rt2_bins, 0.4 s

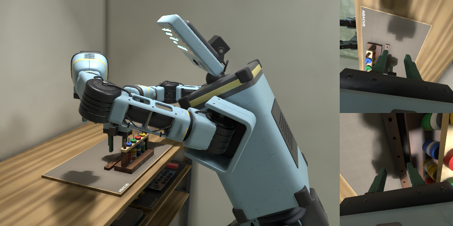R 518 10 55, 0 0 -100, -100 1 0, 50. L 543 168 228, 1 0 -100, 100 -1 1, 40. Base. Camera -96 1140 573, 32 -91 -26, -94 -34 5

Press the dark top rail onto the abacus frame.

0 127 128 126 128 128 128 140 128 128 128 128 128 128 162 128 128 128
